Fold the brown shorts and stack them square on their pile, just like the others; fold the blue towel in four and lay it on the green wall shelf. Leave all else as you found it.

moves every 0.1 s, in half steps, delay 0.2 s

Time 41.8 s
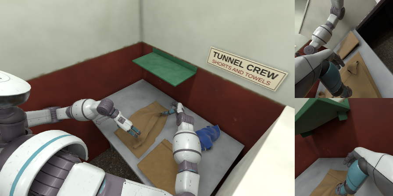C542 R540705445441562552565498576081t522507654i530609655m506609654e535679282 L472713400530593519420514559081t521493654i530392655m506392655e332702425

hold
L500500500
hold
R500500500
hold
R496504501499498496500
R488508501498496490500e496508505
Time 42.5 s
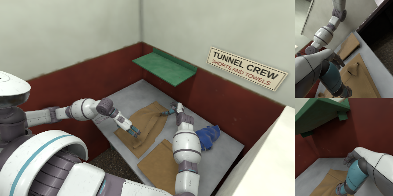C542 R540705445441562552565498576081t522507654i530609655m506609654e535679283 L472713400530593519420514559081t521493654i530391655m506392655e332702425

R481514504493494483500e492514510
R476518504491492477500e490520514
R475520506491490470500e490522517
R475520506490490465500e488526518
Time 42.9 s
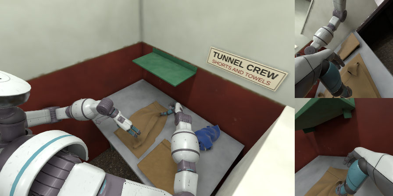C542 R537707445445568549562495578081t522507654i530609655m506609654e534680283 L472713400530593519420514559081t521493654i530391655m506392655e332702425

R477516506488492462500e485526520
R485512506488494459500e483528521
R490508507489496456500e481530525
R496502505491498455500e481530525
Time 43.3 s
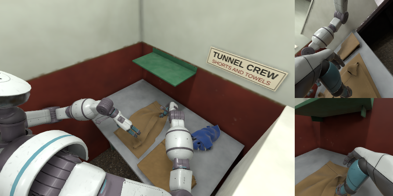C542 R533711445459582541555487582081t522507654i530609655m506609654e532685287 L472713400530593519420514559081t521493654i530391655m506392655e332702425

R503492505491502455500e481528525
R507486503491504460500e483526524
R510482503494506463500e482524523
R511478502496508466500e484522519
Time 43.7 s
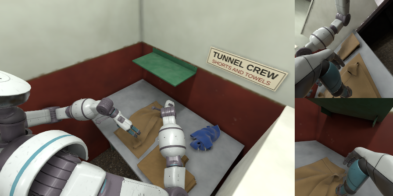C542 R534712446490594533548475584081t522507654i530609655m506609654e528691292 L472713400530593519420514559081t521493654i530391655m506392655e332702425

R512478499498508472500e487518516
R509484499498506480500e489514512
R506486498498504487500e492508510
R504492499497502492500
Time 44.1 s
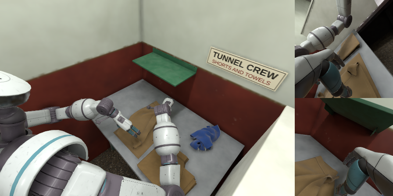C542 R537707446512594531546467582081t522507654i530609655m506609654e525696296 L472714400530593519420514559081t521493654i530391655m506392655e332702425

hold
hold
hold
hold
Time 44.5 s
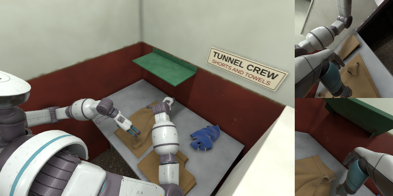C542 R539706446517594529546466582081t522507654i530609655m506609654e524697297 L472714400530593519420514559081t521493654i530391655m506392655e332702425

Le501508492
Le508532470
Le518552449
Le522560438
L502498499e526558433
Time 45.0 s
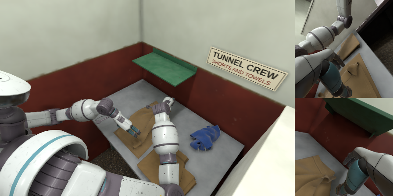C542 R539706446517594529546466582081t522507654i530609655m506609654e524696297 L472714400530593519420514559081t521493654i530391655m506392655e333705423

Le529554430
Le531552429
Le535548429
L502500499e537544428
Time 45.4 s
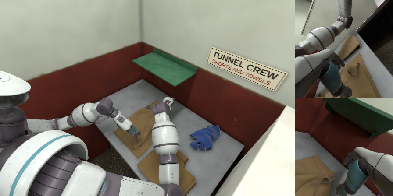C542 R539706446517594529546466582081t522507654i530609655m506609654e524696297 L472713400530593518420514559081t521493654i530391655m506392655e338717409

Le540540425
Le530528445
hold
hold
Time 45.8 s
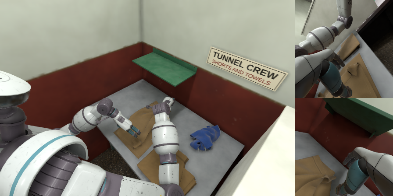C542 R539706446517594529546466582081t522507654i530609655m506609654e524696297 L472714400531593518420515559081t521493654i530391655m506392655e345726394

hold
L500500500
hold
Re490512502
Re476530507
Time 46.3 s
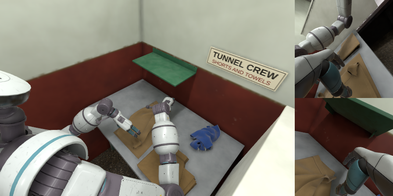C542 R538706446517594529546466582081t522507654i530609655m506609654e524696297 L472714400530593519420514558081t521493654i530391655m506392655e346728391

Re465540512
R500500500502502499500e465540512
Re477524509
hold
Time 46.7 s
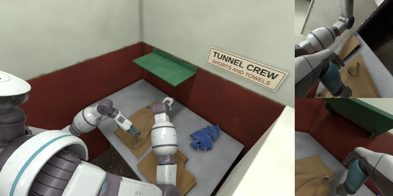C542 R538706446516594530546466582081t522507654i530609655m506609654e520701299 L472714400530594519420514558081t521493654i530391655m506392655e346728391

hold
hold
hold
hold
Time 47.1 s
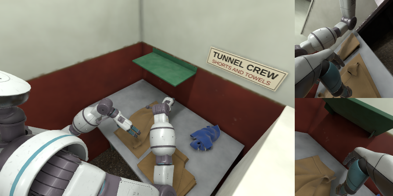C542 R539706446517594530546466582081t522507654i530609655m506609654e517704300 L472713400530593519420514558081t521493654i530391655m506392655e346727391

R500502503500496500500t500502500i500498500m499497500 L498502501497504500500t500499500i500502500m500503500e495496511
R501506504500492500500t500505500i500495500m499494500 L500502503492508499500t500495500i500506500m500506500e489490522
R502508506500488500500t500508500i500491500m500491500 L499504506488510501500t500492500i500509500m500509500e487484531
R505510507500488500500t500510500i500489500m500489500 L499506506487510499500t500490500i500511500m500511500e486482532
R505512507500486500500t500510500i500489500m500489500 L499510506484512499500t500490500i500511500m500511500e482478540
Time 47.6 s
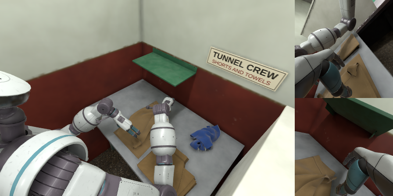C542 R538707447516594530544466583077t522509654i530607655m506606655e518704299 L472714400531594516422515560077t521492654i530394655m506394655e345727393

R501512509500484500500t500509500i500494500m500495500 L501510504484514499500t500490500i500511500m500511500e481474545
R502510510501482502500t500508500i500495500m500495500 L500512507483514500500t500491500i500505500m500505500e480470548
R504512509500482503500t500502500i500496500m500496500 L501514504482514498500t500502500i500501500m500501500e484472543
R503514508498482501500t500503500 L501516504480516499500t500495499i500505499m500503499e494482526
